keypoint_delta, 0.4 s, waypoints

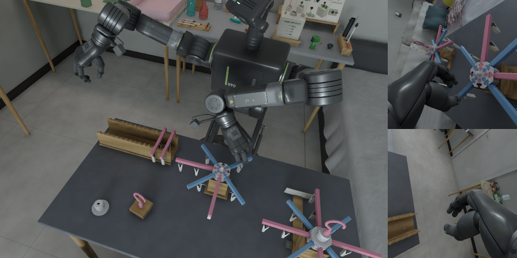R -318 520 715, -8 97 22, -88 4 -47, 23, tips 15 28 125, 24 66 126, 6 66 125, -10 40 66, -22 39 60. L 194 703 531, 29 95 10, -42 3 91, 23, tips 15 -28 124, 23 -66 126, 6 -66 126, -10 -39 63, -21 -39 58. Base. Camera 861, 4 73 68, 100 -6 0

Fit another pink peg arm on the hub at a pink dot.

R499500500505500502497501498t500500500i500500500m500500500r500501499l500500500 L446484540522499476487500468t500500500i500500500m500500500r500499502l500501501 B500500500
